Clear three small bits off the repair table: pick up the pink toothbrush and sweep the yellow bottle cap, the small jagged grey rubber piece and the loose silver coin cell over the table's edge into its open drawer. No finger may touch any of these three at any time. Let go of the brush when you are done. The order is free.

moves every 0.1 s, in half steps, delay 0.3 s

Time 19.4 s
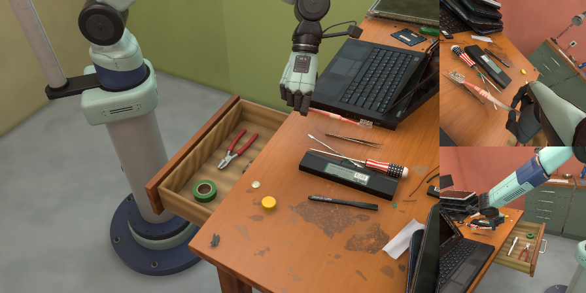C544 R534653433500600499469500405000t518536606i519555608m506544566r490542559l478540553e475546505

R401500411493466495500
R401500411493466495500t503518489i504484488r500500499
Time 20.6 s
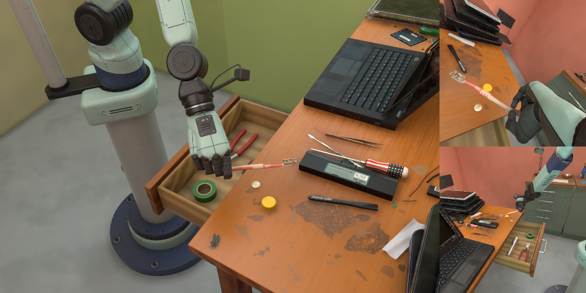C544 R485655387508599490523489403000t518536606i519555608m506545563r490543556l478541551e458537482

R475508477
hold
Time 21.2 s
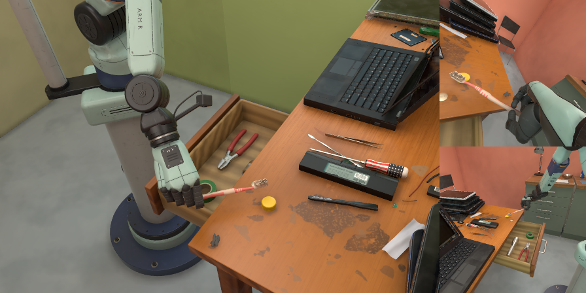C544 R472659375511599489533486406000t518536606i519556608m506545563r490543556l478541551e457541469

R500528500501494496500
R500540500501494496500
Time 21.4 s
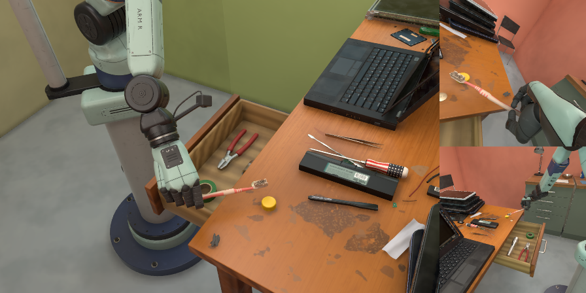C544 R472659375511599489533486406000t518536606i519556608m506545563r490543556l478541551e457541469

R500542500500496500500
R500540500497498505500
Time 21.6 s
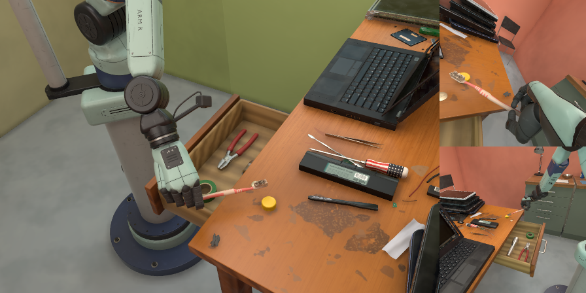C544 R472660375511599489534486407000t518536606i519555608m506545563r490543556l478541551e458541469

R500534502496498509500
R500522508495492513500
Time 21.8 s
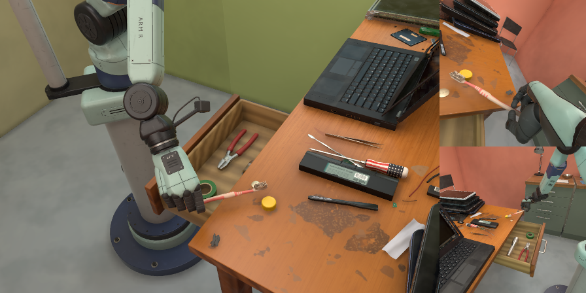C544 R472663375513599490535486407000t518536606i519555608m506545563r490543556l478541551e460544467

R496512517493486516500
R490504531494484511500
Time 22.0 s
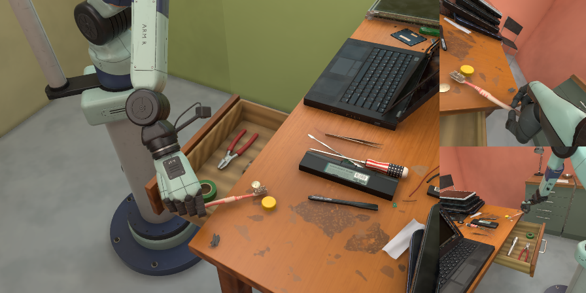C544 R472667375511599489536486408000t518536606i519555608m506545563r490543556l478541551e463547465

R485504542497488507500
R479502554
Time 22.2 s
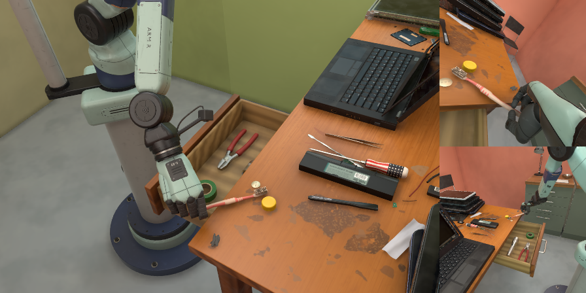C544 R471669376507599488539486409000t519536606i519555608m506545563r490543556l478541551e466549466

R475502563e508490537
R474500569e509488543
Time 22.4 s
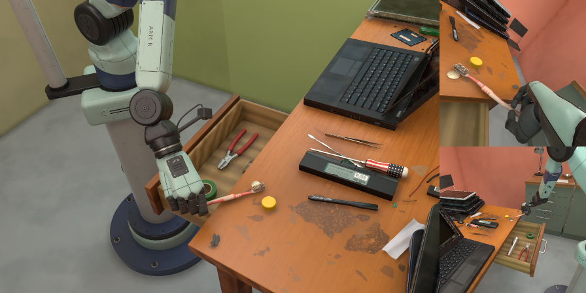C544 R470669378505599486543486411000t519536606i519555608m506545563r490543556l478541551e467549468

R474500567e507488541
R479500554
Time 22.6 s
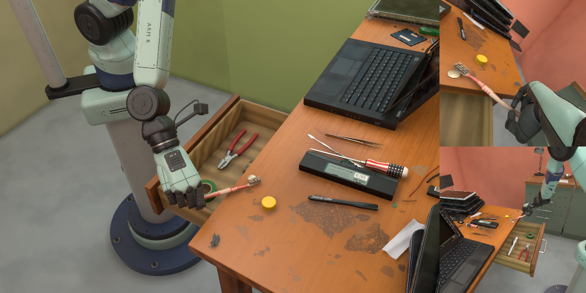C544 R469669383504599486545486412000t519536606i519555608m506545563r490543556l478541551e468549470

R486500538
hold
